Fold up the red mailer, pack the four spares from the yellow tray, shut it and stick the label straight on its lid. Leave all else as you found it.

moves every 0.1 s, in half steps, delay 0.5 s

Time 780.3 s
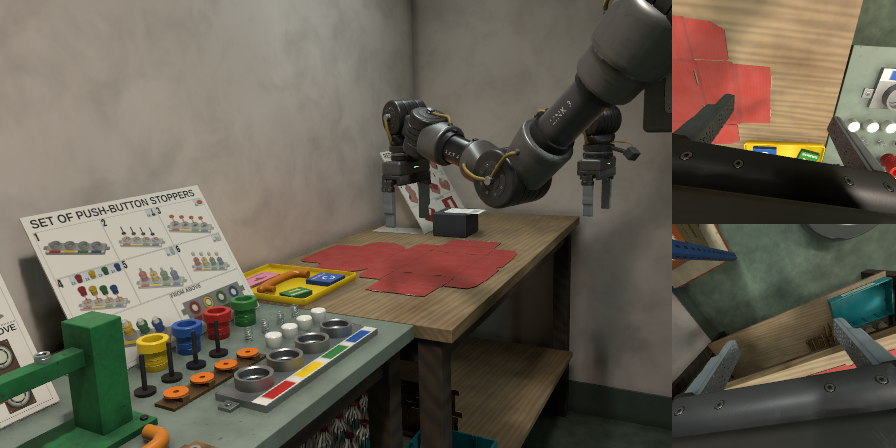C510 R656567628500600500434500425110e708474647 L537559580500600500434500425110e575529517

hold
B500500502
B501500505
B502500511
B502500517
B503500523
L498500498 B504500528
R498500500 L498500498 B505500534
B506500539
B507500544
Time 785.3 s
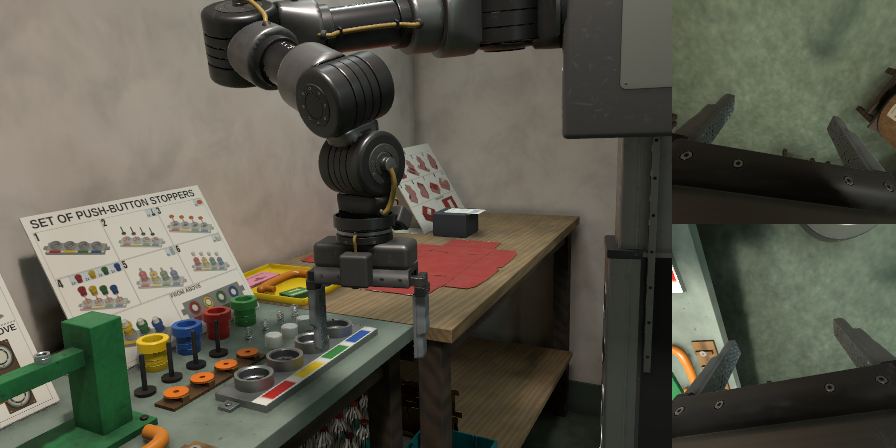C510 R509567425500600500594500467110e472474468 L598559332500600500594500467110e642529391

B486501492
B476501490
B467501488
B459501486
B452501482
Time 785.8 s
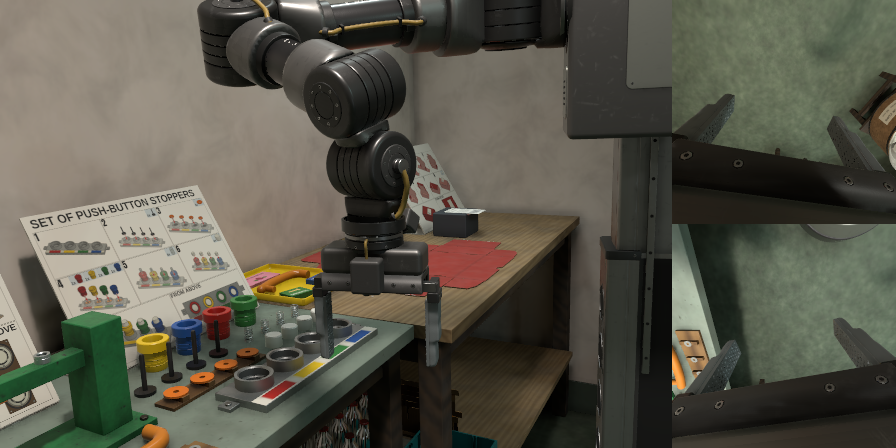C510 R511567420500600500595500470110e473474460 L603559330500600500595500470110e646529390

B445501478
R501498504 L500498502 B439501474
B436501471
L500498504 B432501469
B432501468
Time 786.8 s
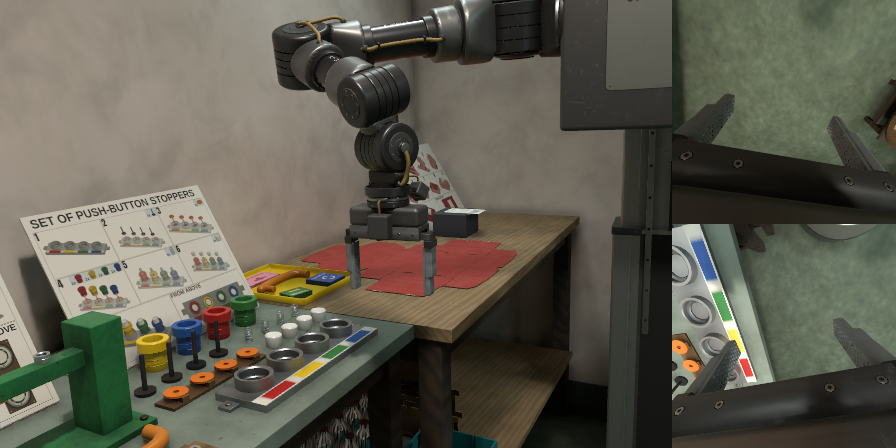C510 R521567490500600500588500453110e489474531 L596559385500600500588500453110e648529433

B451501474
B458501479
B465500483
R500500496 L500502496 B474500488
R501500494 B484500491
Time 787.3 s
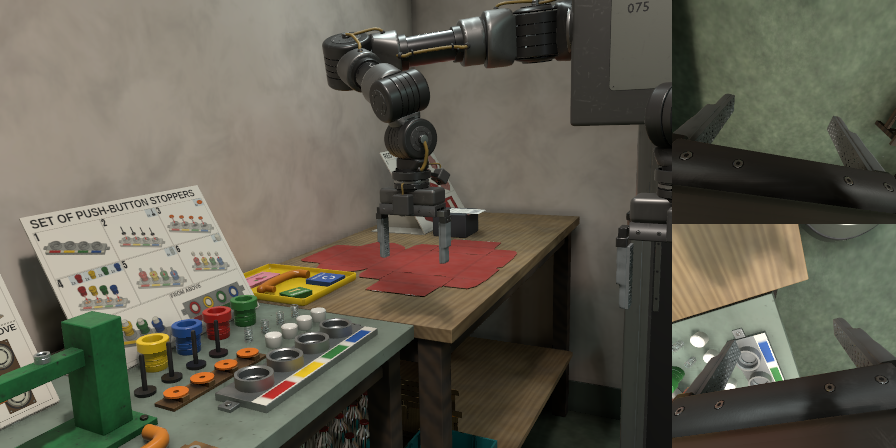C510 R536567537500600500582500443110e510474582 L597559424500600500582500443110e655529465

B493500494
B499500494
B501500488
B501500481
B501500474
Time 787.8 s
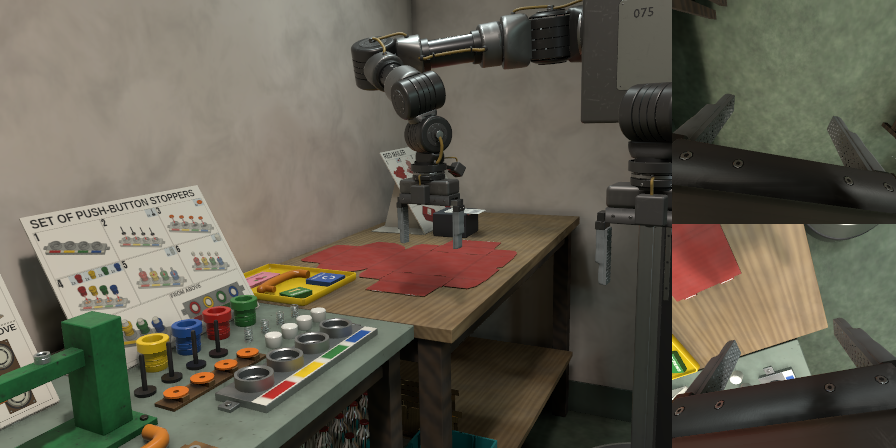C510 R546567561500600500578500438110e524474611 L600558444500600500578500437110e661529483

R501498506 L500496504 B502500467
B502500460
B502500454
B502500449
L500498502 B503500443
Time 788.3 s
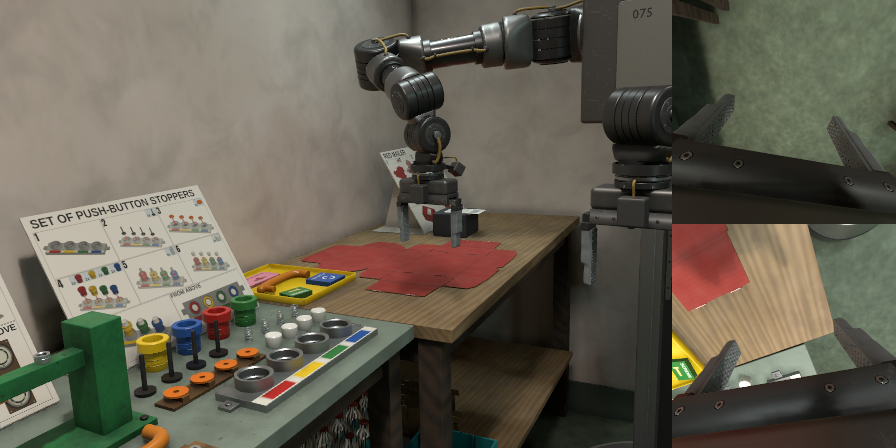C510 R546567566500600500576500435110e527474617 L595559447500600500575500434110e659529485

B503500437
R500500502 B503500432
L500500502 B504500429
B504500425
B504500422
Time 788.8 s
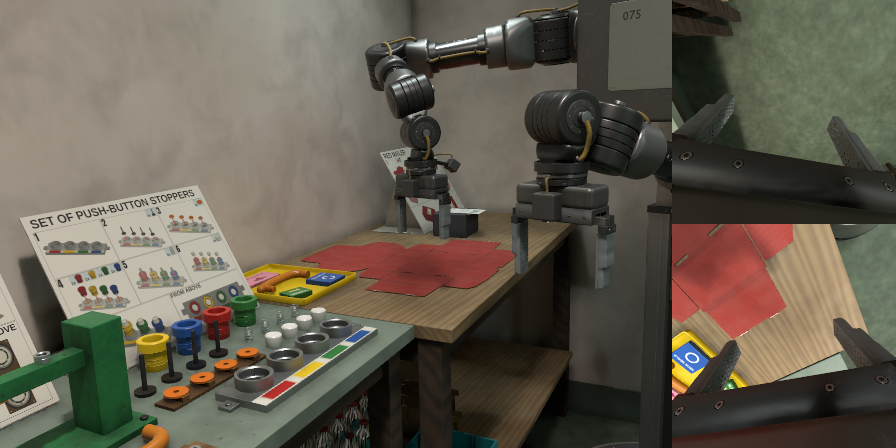C510 R545567589500600500564500423110e534474640 L573559463500600500563500423110e644529489

R502500500 B504500419
B504500418
B504500417
B504500415
B504500416
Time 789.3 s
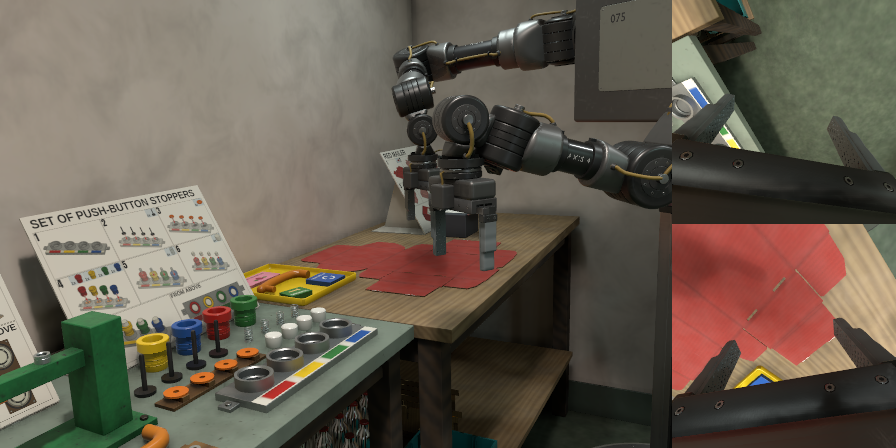C510 R552567623500600500541500409110e554474675 L546559495500600500541500409110e621529501

B504500417
B504500418
B504500420
B504500424
B503500427
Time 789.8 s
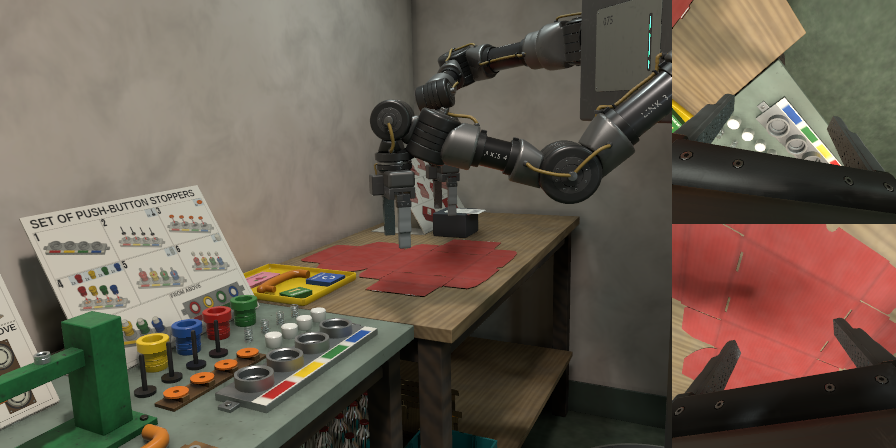C510 R569567656500600500514500401110e589474708 L527559535500600500514500401110e599529522

B503500430
B503500437
B503500442
B503500447
B503500452
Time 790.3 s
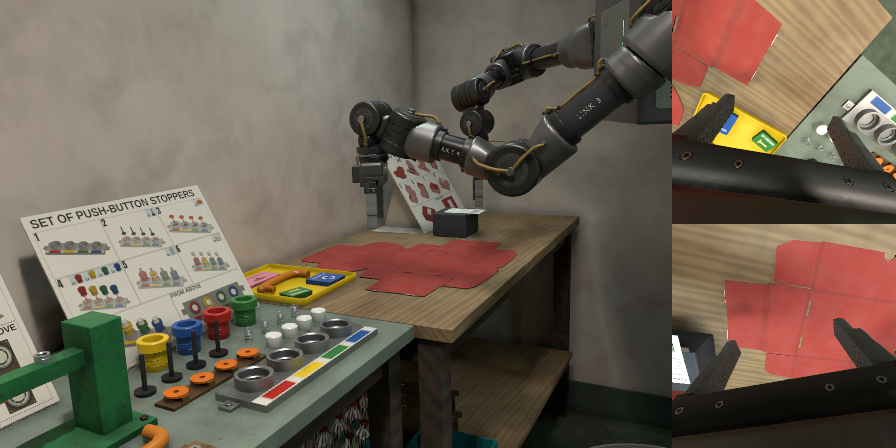C510 R599567687500600500481500402110e631474728 L520559586500600500481500402110e585529547

L498500498 B502500459
R498500500 B502500466
R498498498 L500500496 B502500474
B501500481
B500500488
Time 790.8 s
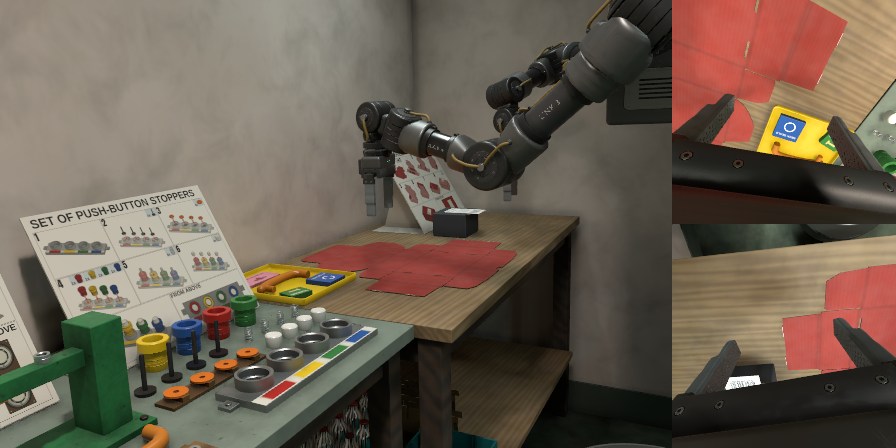C510 R625567702500600500459500409110e667474735 L525559621500600500459500409110e580529570

R498500498 L498500498
hold
R498500500 L498500498
hold
hold
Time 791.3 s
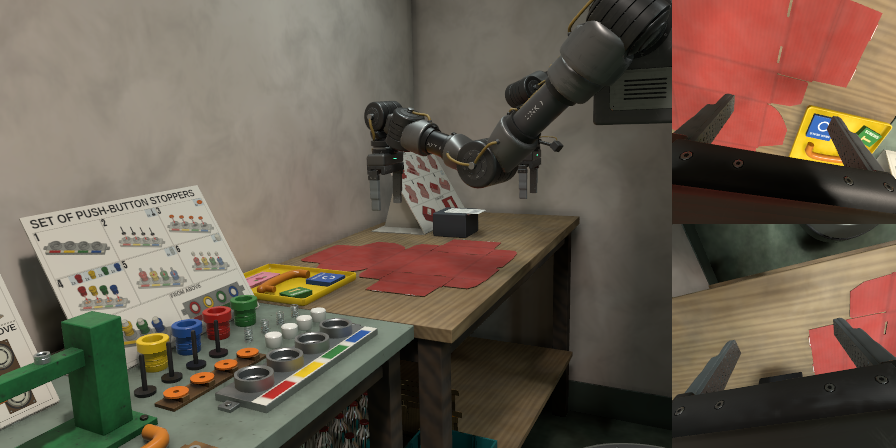C510 R638567707500600500450500414110e685474735 L530559637500600500450500414110e579529581

hold
hold
R500490500e500492500 L500490500e500492500
R500476500e500476500 L500476500e500476500
R500460500e500462500 L500460500e500462500
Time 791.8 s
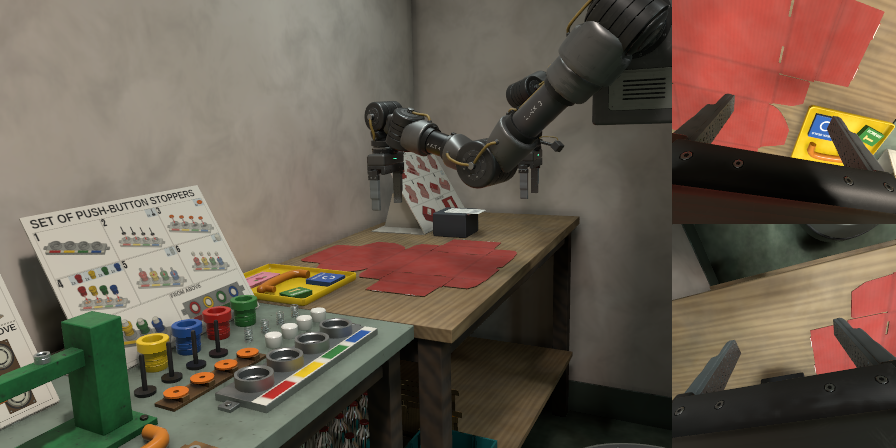C510 R639567707500600500449500414110e686474734 L530559637500600500449500414110e579529582

R500448498e500454500 L500448498e500454502
R500446498e500452500 L500446498e500454502
R500452500e500454500 L500452500e500456500
R500458500e500458500 L500458500e500458500
R500460500e500460500 L500460500e500458500
R500460500e500458500 L500460500e500458500
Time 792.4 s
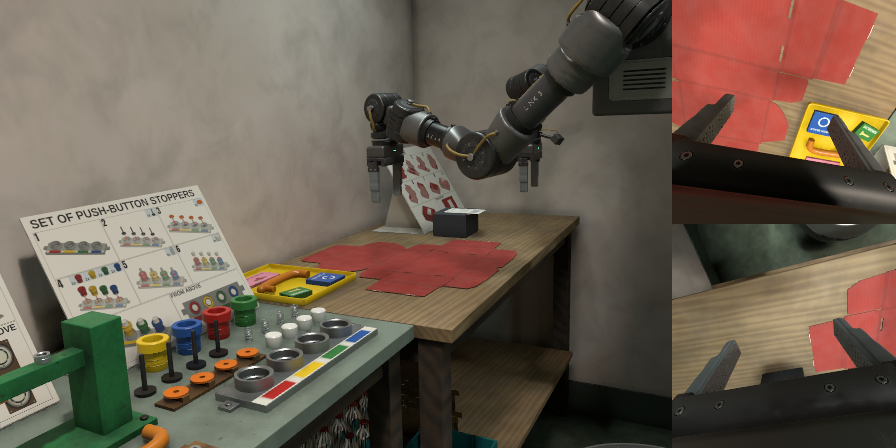C510 R638562707500600500449500414110e686470734 L530554637500600500449500414110e579525582

R500462500e498460500 L500464500e500460498
R500474500e498468500 L500474498e502466496
hold
L500500500
hold
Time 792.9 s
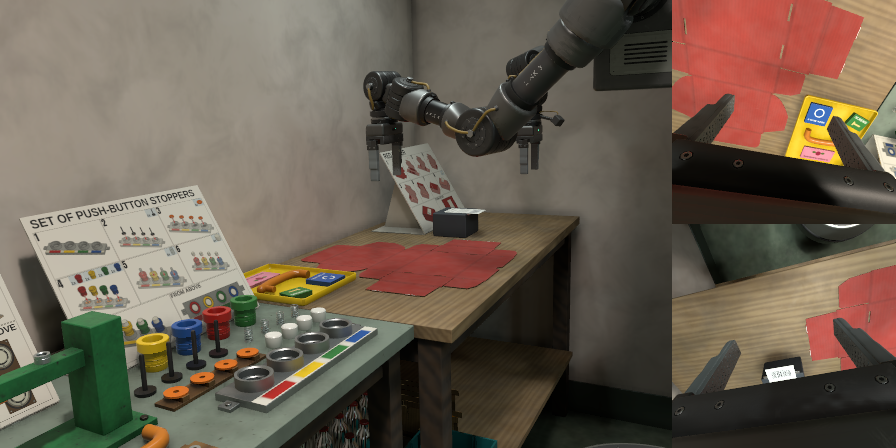C510 R639549707500600500449500414110e686458735 L530540637500600500449500414110e579513582

hold
hold
R480514500501500504496 L495516493503500504495
R457532503505500509482 L490538487505500509479
R435550508509500511500 L484560480507500511500
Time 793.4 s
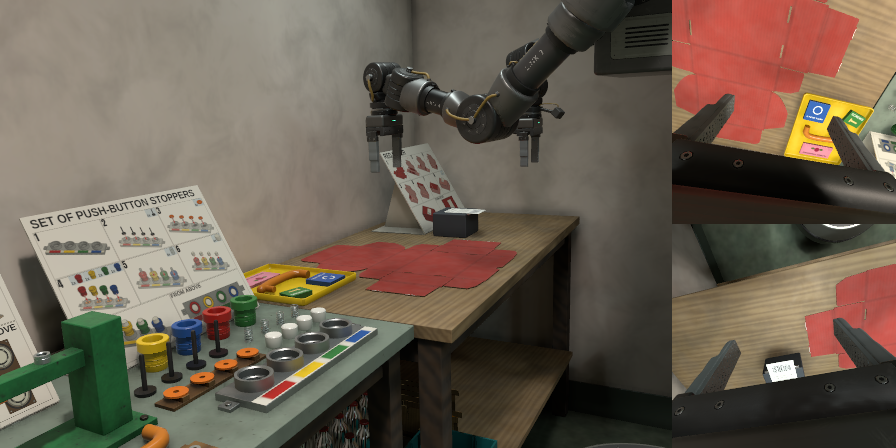C510 R639545707500600500449500414110e686451734 L531536637500600500449500414110e579506582

R418558510508500515483 L481570477508500513470
R412564509510500517500 L479576475510500517500
R412564511510500517482 L481576475510502517477
R414562512510500517500e448542480 L481574475510502517500
R412564511510500517483e450542478 L481576475510500517477
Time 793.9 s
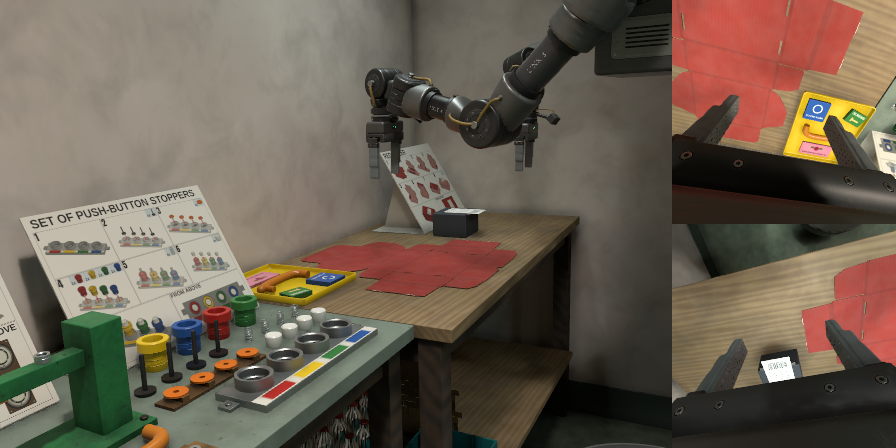C510 R633549707496600502449500414092e683454734 L529541635496600502449500414093e580509579

R410564511512500520500e453550472 L481578475510500517500
R412564511512502520483e456552468 L479576475512500518477
R414564512510502517500e454550466 L481576473512500516500
R414562510510500517482e453552460 L483576474510500515481
R412562509510500517500e451554454 L481572475510500517500
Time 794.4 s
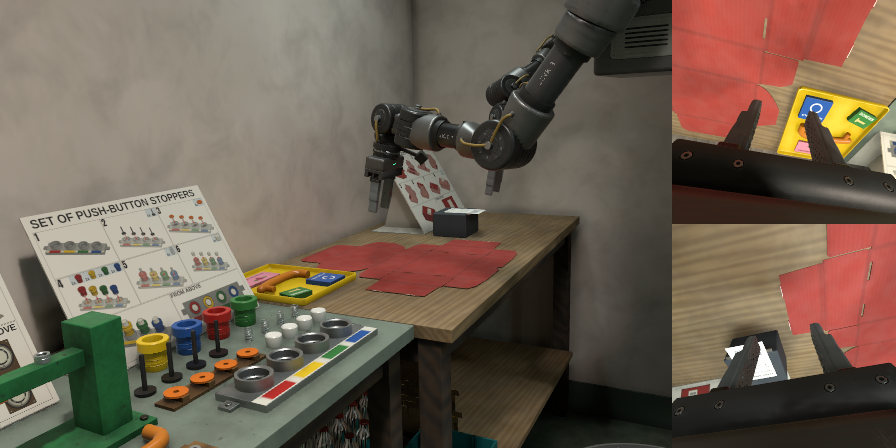C510 R610566710482598511449500414053e670465730 L524561629481598511449500414045e584519566

R416558510510500517485e454554450 L481566477510500515500
R435546508508500515500e463542457 L486556480506500513500
R455530507507500511500 L490538487505500509500
R477516503 L495518493503500504500
L500506498502500502500
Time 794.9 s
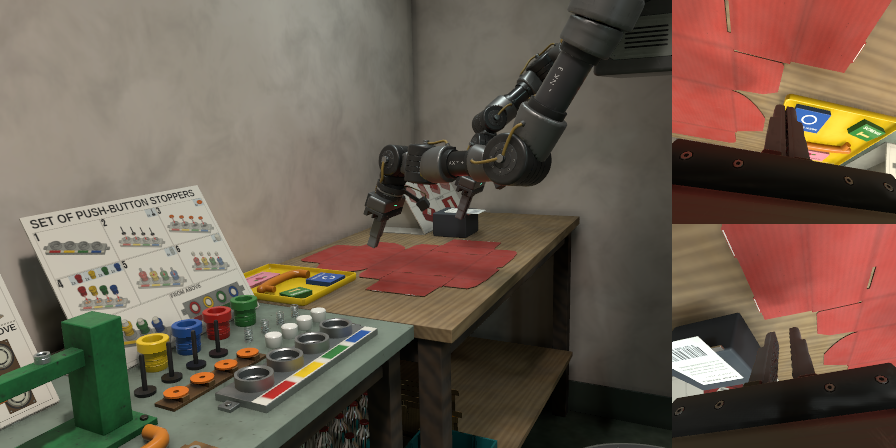C510 R587584713468593519449500414013e656479721 L519582622467592520449500414000e587526553

hold
hold
R498512500 L498514500
R498524500 L498526500
R500528498 L500528500
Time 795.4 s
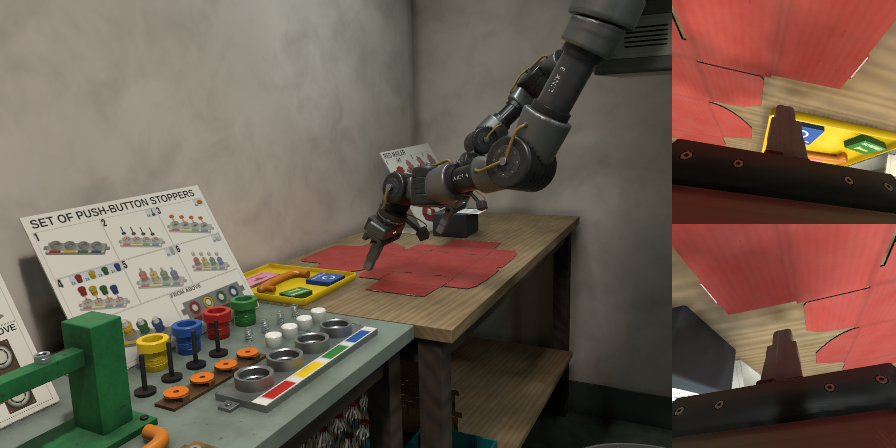C510 R574593715460589524448500414000e647488711 L516593619460588524449500414000e587528548

R502524500 L502522498
R502522498 L504520499
R506520497 L506518497
R520510488 L518512488
R535504480 L533506480
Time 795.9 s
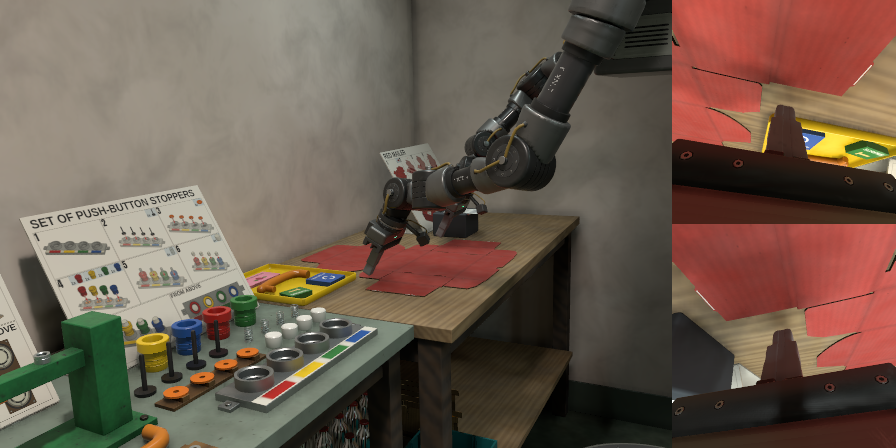C510 R574596715460588524448500414000e646490709 L516596619460588524449500414000e587527549

R546504473e528496522 L546504471
R550504470e528498520 L552504468
R552504468e530498518 L550502468
R550504470e530500516 L550504468
R548504468e527500513 L548504470
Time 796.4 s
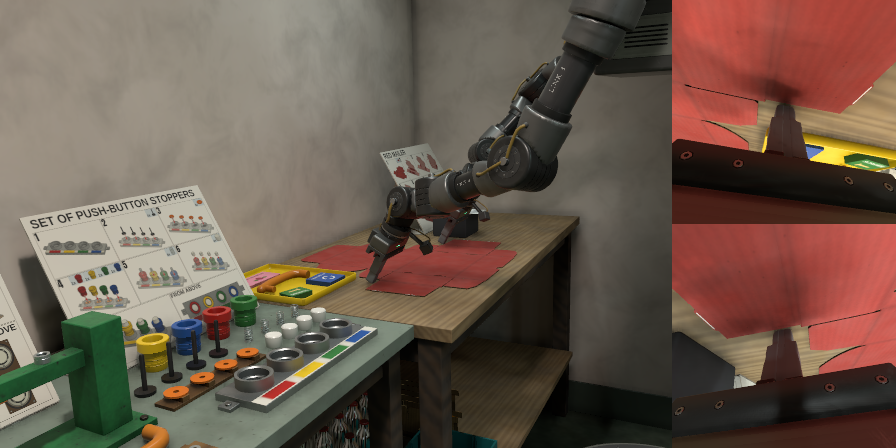C510 R575600714460588524448500414000e647494707 L517600618459588525449500414000e588528549

R548504470e527502511 L548504470
R548504468e527504509 L550504468
R548504470e525502509 L550504468
R550504468e525502509 L550504470
R550504472e525504507 L548504470
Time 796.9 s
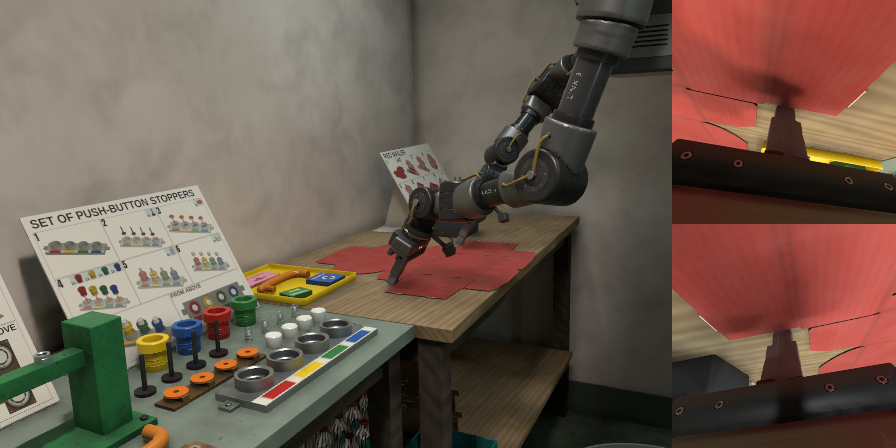C510 R588600706459588525448500414000e655493712 L530600610459588525449500414000e598533537

R548504472e526504505 L548504470
R548504472e524504505 L550504470
R544504471e522506505 L546504471
R539500475e518504504 L539500477
R518484488e511490509 L522484487
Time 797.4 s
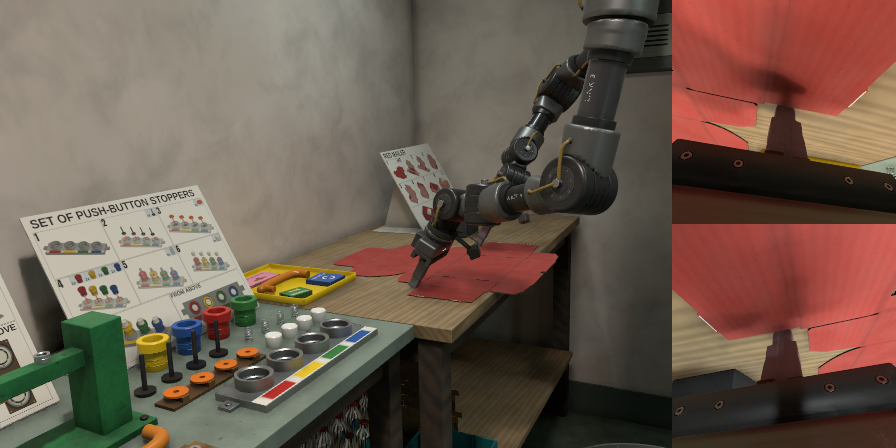C510 R600600698460588525448500414000e662493715 L542600602459588525449500414000e606536526

R497466494498496498510e503480512 L506460501500502498510
R482466466498484498507e483482506 L519440512500512496500
R479480429499474496509 L544432518501524494511
R479490407501466494500 L562434518500532496500
R482494397501464492508e449512472 L570438517500536498505
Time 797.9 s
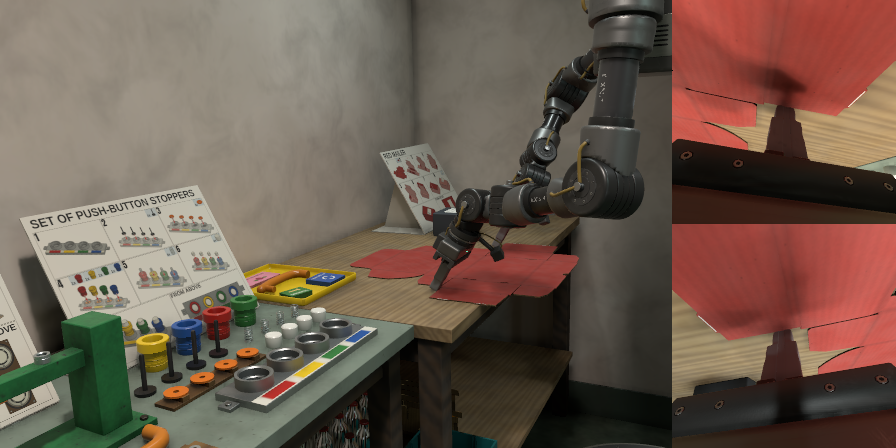C510 R611600691460588525449500414000e668495716 L553600595459588524449500414000e612537516

R484496397499462492500e444512467 L570452517500538500500
R486496400499462492503e446512467 L565464516498538502505
R490496402499462492500e446512463 L561478514496538503500
R491494408501464492504e448510461 L557486513495538507503
R495490413501464492500e448504461 L555496511493536509500
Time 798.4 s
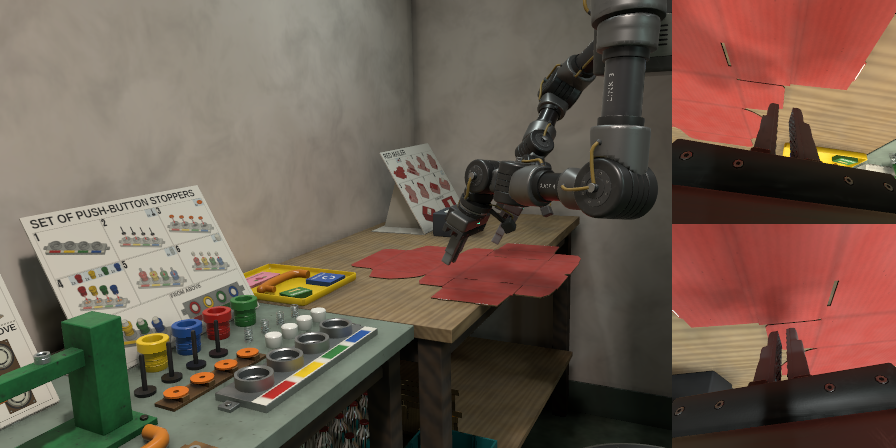C510 R606594676458590516467501406012e663493716 L563584599467589532434502425019e617536513

R500488417501464492505e450502464 L549502508493536511504
R505486426501462492500e452496466 L548510506493536511500
R510484435503462490504 L546514506491536511504
R513482447503464490500 L546516506491534511500
R513482457503464490505 L546518504491534511504
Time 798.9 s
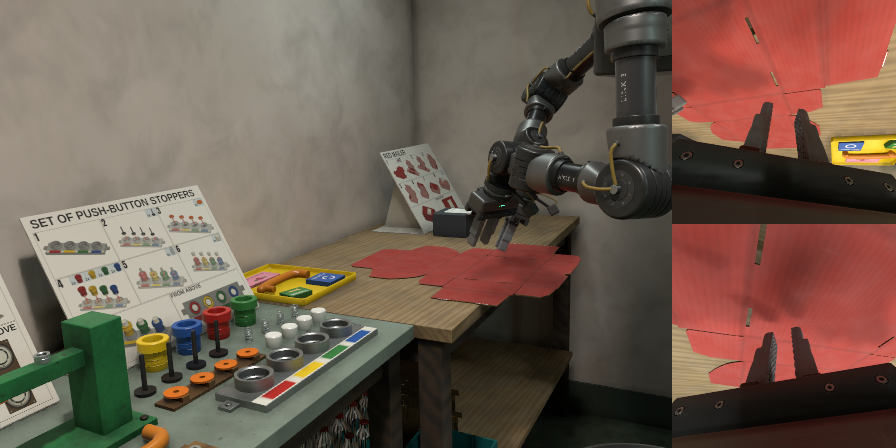C510 R603593651462592502501503400019e649496707 L579577602476589539412497452027e625537511

R514484467503464488500 L544522501490534513500
R511486479505464489504 L542524501490536513504
R509488491505464491500e469474488 L540524499493536511500
R506490499503464490504e472472495 L544522499493534511506
R503494506503464490500e478474497 L546522500495536511500
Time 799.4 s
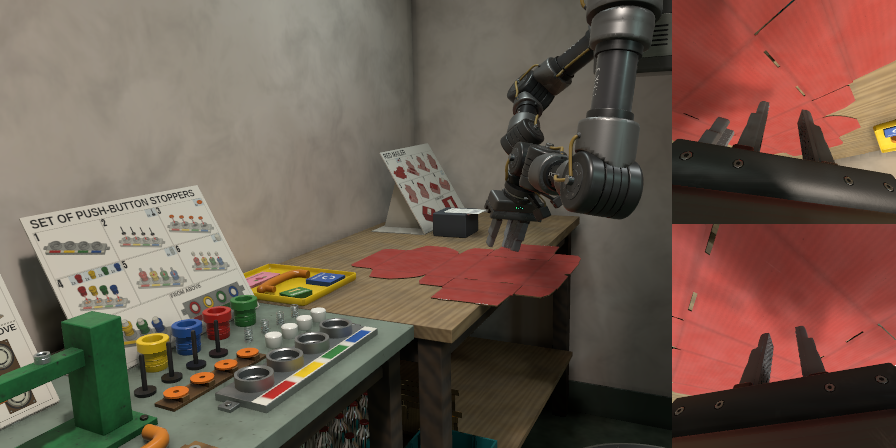C510 R605589633470595492535503406033e637495698 L591580604478590538403484483039e607533505

R501498512505464493503 L545520497497536512507
R496500516505462493500 L547516496499536510500
R494500515505464493500 L549508494505536509506
R494502513503472494500 L551496492513534506500e459482525
R497502510502480496500 L548484490520530504506e466482516
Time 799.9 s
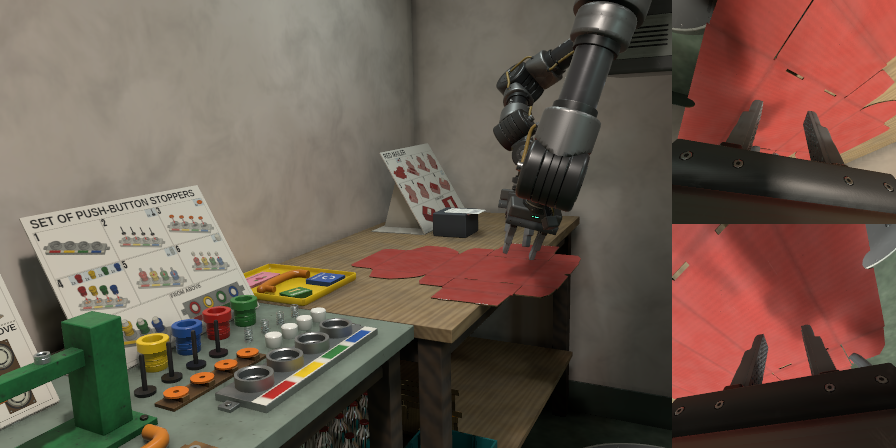C510 R608585629483598488565502424041e628489694 L603586604480590538405472516049e589529509

L542474489526524503500e486490498
R500500502 L537466491528520501500
R500500500500500500500 L527468491526514501500
L519476492520508500500
L508488497
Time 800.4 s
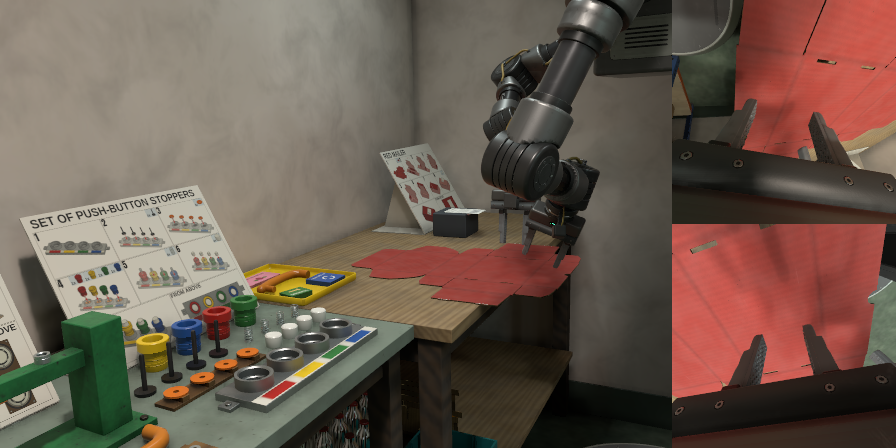C510 R607586633492599488584500446044e624484694 L615587602486586549418462543068e578525516

L502496500504500500500
hold
hold
R502524498 L500520498
R500548498e508528487 L500542498500502500500e495500509
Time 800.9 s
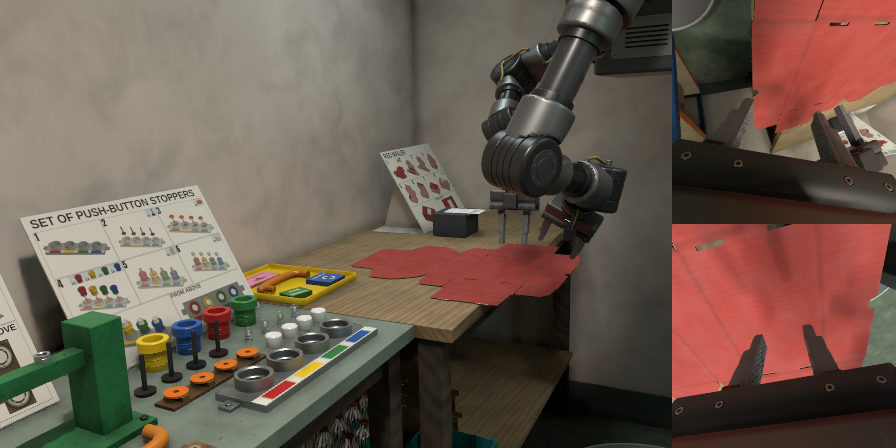C510 R607586634493599488586500449044e624483693 L623580600493574567425452545068e577523512

R500560498500502500500e508534483 L498560500e496502516
R500558500 L495570505500502500500e502504516
R500544500 L496564514e505506521
R502528500 L495550522
R500516500 L493534525
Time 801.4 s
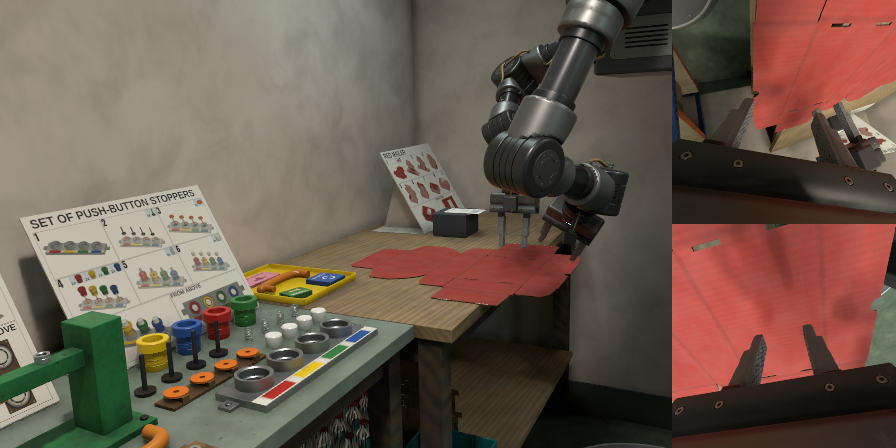C510 R607589633493599488586500449044e624485693 L623583600493573568425451544068e578524511

R500512500 L493524525
R500510500 L492506519
L491490511
L492476503
L492468503498500500500
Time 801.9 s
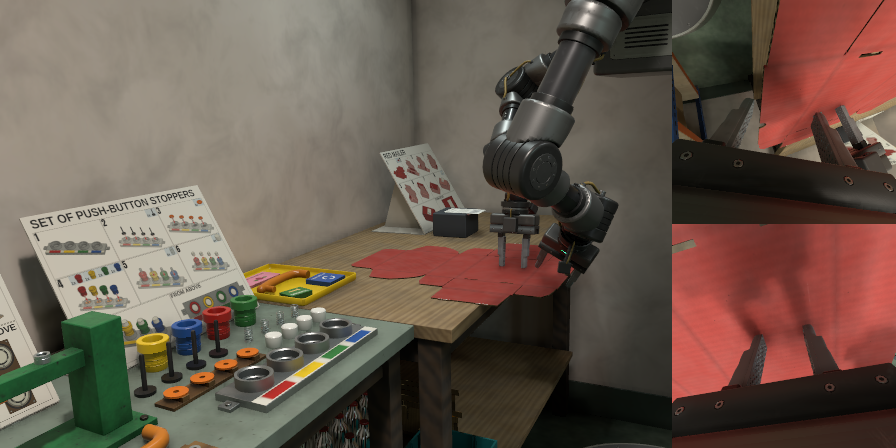C510 R607601633493599488585500448044e626492689 L621599603494573568425451545068e579525517

L487462506496500498500
L482458512495498495491e465480506
L478458515493498493500e458474511
L476462517493498489475e456470513
L475474521490498485500
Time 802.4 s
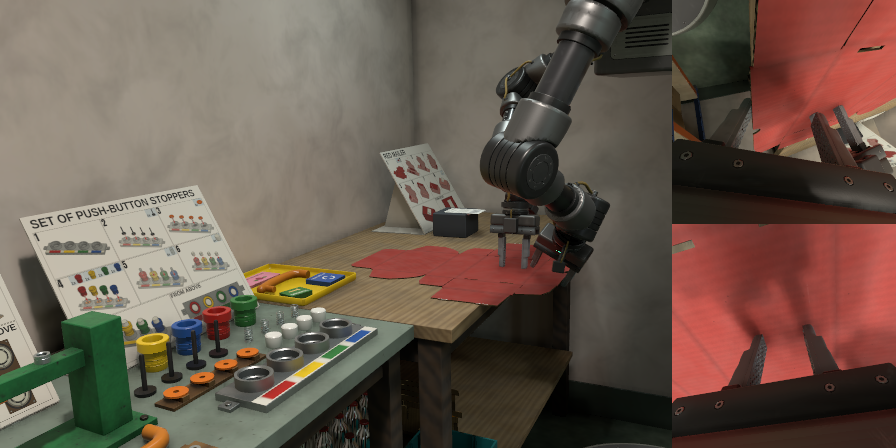C510 R607601633493599488585500448044e626493689 L620597606494573568425452546069e578525519

L477488525486498480483
L479500526481498477500
L481510524479498473491
L480520528479498471500
L487528527481498472492
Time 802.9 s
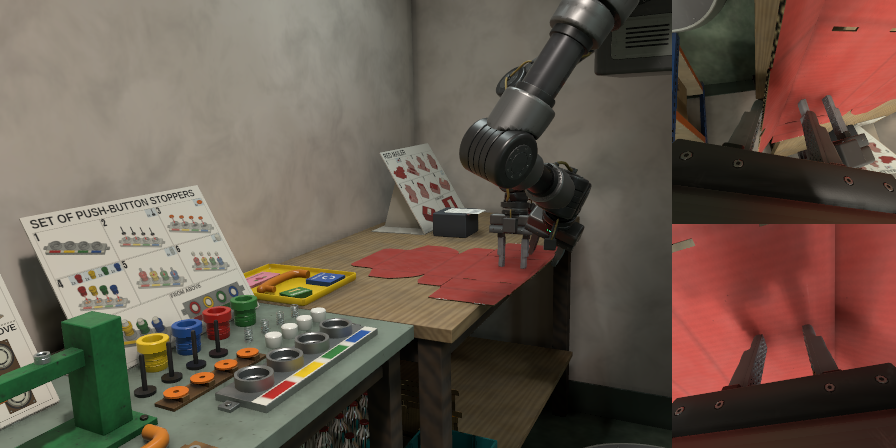C510 R606601634493599489585500448043e626493689 L617588608498577563423459548047e569519520

L493528521485500478500
L498526518488500482500
hold
L497506506
hold
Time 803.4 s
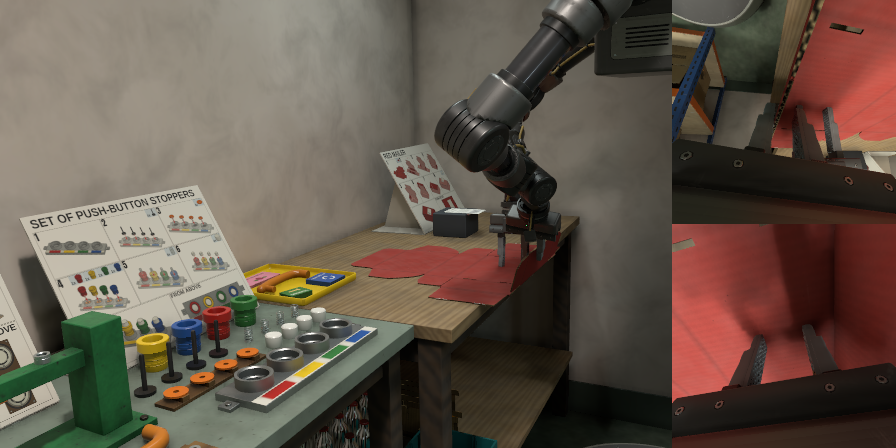C510 R606601634493599489585500448043e626493689 L613590614517586549415487552015e560512530

L498502502498500500486
hold
L498500504500500500500
hold
hold
hold
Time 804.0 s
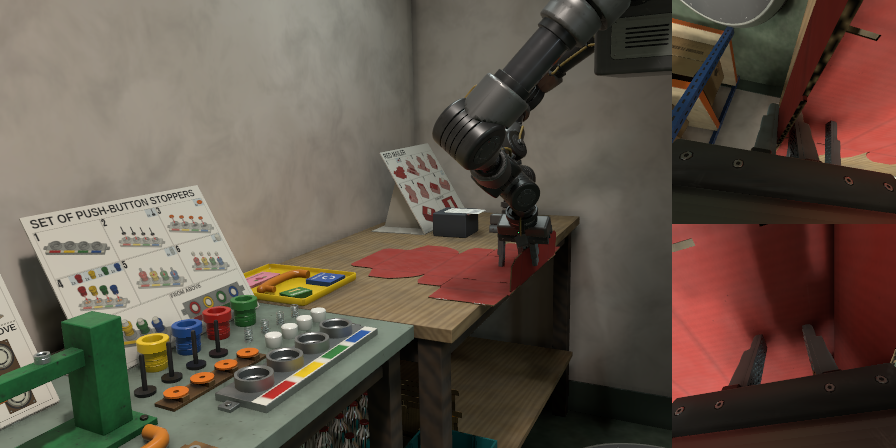C510 R606601634493599489585500448043e626493689 L613594616526586543415499552014e560512537

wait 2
R502488498
R503468504498500500497 L498500504
R498458532493500505500 L504500500500498500500
R498462562489500507488 L510498499
R498470582485500508500e557458590 L510498499500498498500
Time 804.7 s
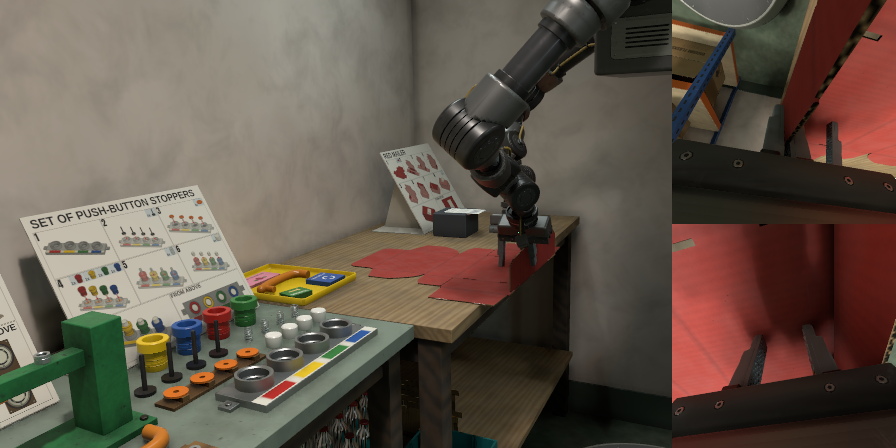C510 R606601634493599489585500448043e626493689 L613594616526587542415500553003e560512537

R497476592483498510491e568460587
R496478594482498512500e575464580
R496478594482500512492e578470570
R497480590483500510500e585484559
R497480592483500510493
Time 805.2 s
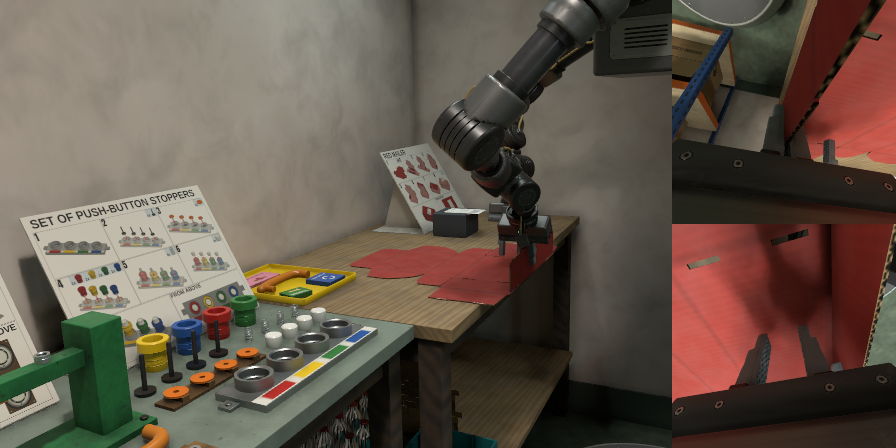C510 R606593640490598485585500448032e630487698 L613594617525587543414499552003e561512537

R497480590483500510500
R495480586483500510494
R498484568487500508500
R498490546491500505500
R497496522
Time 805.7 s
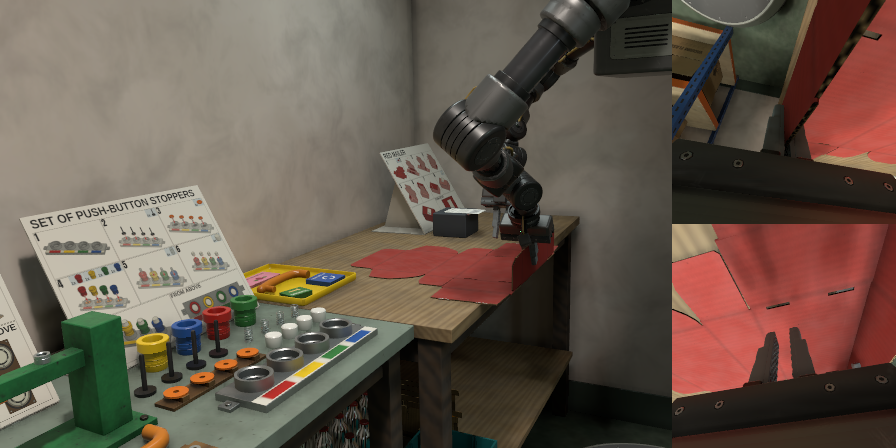C510 R606587664481593469586500448015e650479718 L613593617525587543414499551003e561512537

hold
R500500500
hold
R500502502500500502500
R498514520496500503500 L502504498503500504500
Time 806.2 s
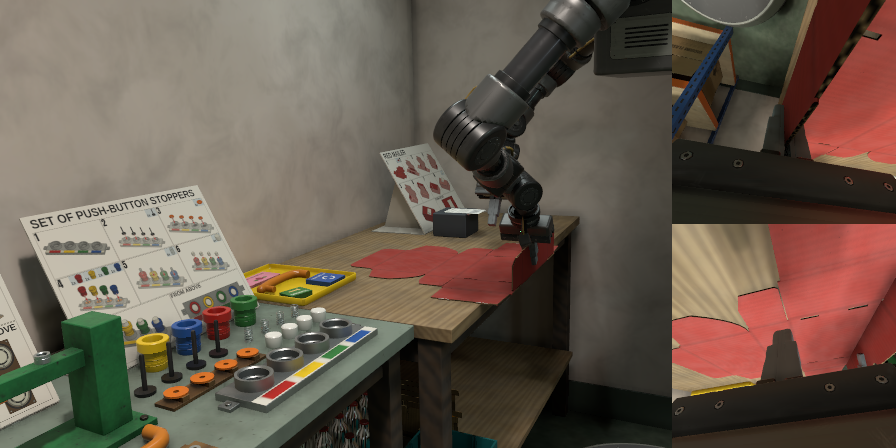C510 R605583684475587458586500449000e663475725 L613593617525587543414499551003e561512537

R497528542491500505500 L504508499509500511500
R494548550491500505500 L506512497512500518500e514514484
R487562541491500505500 L506514497515500522500
R483562510494500503500 L506516497515500524500
R480550479 L507516495515500522500
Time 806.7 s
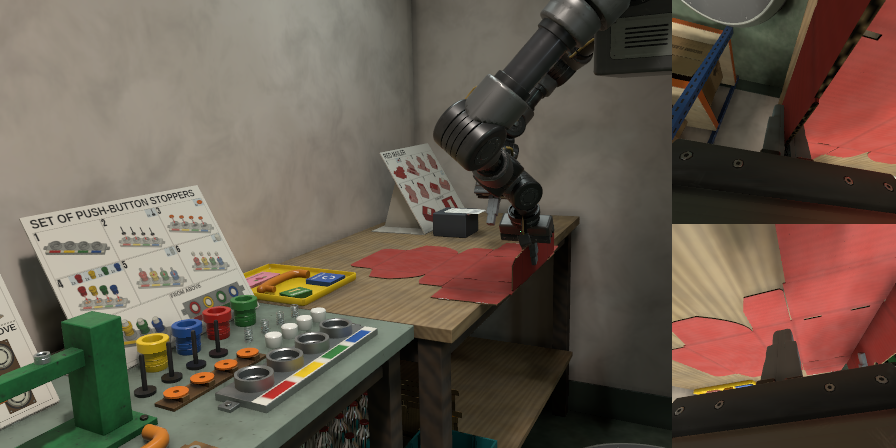C510 R605583685474586457586500449000e663475725 L613593617525587543414499551003e561512537

R479528461 L505514495512500518500
R481506459 L502512496507500509500
R487480460 L500506500500498498500
R489462460502500498500e496468518 L498500504495502489500
R485458456504500497500 L493494509490504481500
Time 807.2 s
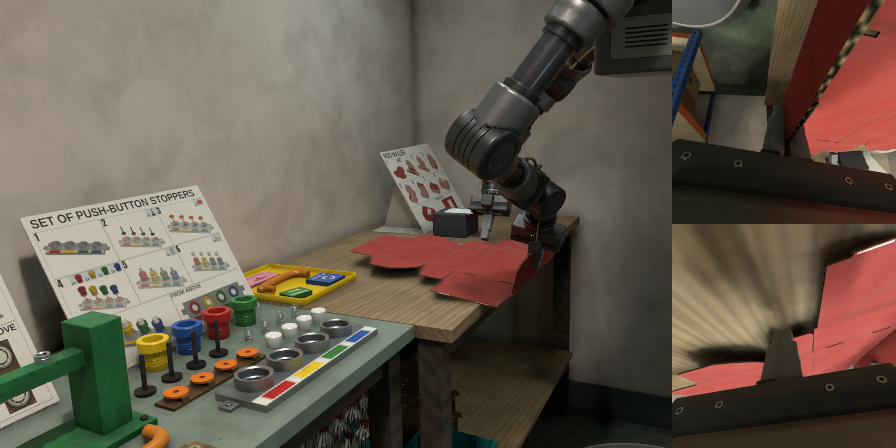C510 R602597693471582450586500449000e660486719 L615596616507584554417475550003e565516532

R478464451506500497500 L490492513487504476500
R474476448507498495500 L490494513487504474500
R472484450507498495500 L491494509487504474500
R470494450509500495500 L493494507489502478500
R470508452509500495500 L496494503492502485500
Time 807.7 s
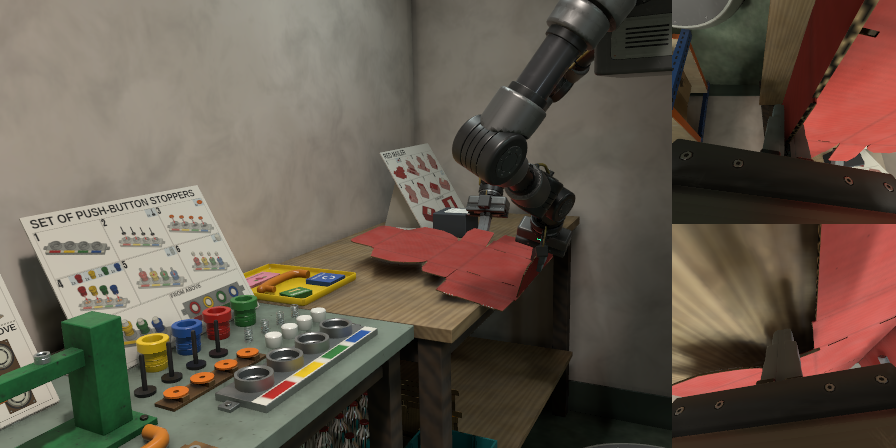C510 R599595685471583452586500448000e658486718 L616597615503583556417472547003e568519530

R473524454509500495500 L500498500495502491500
R478536463509500495500
R485542474509500493500e461522457
R492544483509500495500e466518462
R497528492506500497500e481514475
